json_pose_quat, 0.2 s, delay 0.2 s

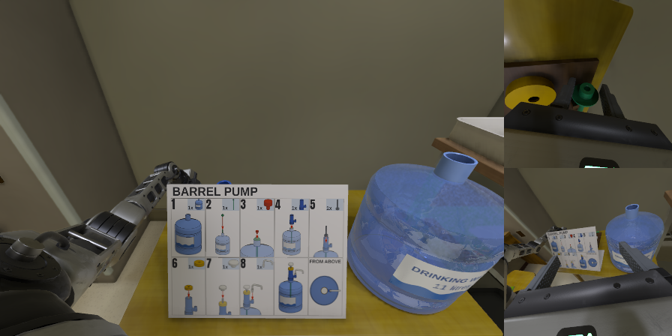R 321 -217 1003, 52 79 -33, 81 -58 -11, 110. L 524 590 583, 57 2 -82, 71 49 51, 46. Base. Head 34 32. Camera 114 51 1112, 70 48 -53, 57 -82 0
{"right": {"position": [0.321, -0.217, 1.003], "rotation": [0.302, -0.739, -0.346, -0.494], "gripper": 0.110}, "left": {"position": [0.524, 0.590, 0.583], "rotation": [0.252, 0.477, 0.827, 0.160], "gripper": 0.046}, "base": [0.000, 0.000, 0.000], "head": [0.602, 0.561]}

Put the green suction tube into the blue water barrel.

{"left": {"gripper": 0.014}, "head": [0.599, 0.561]}
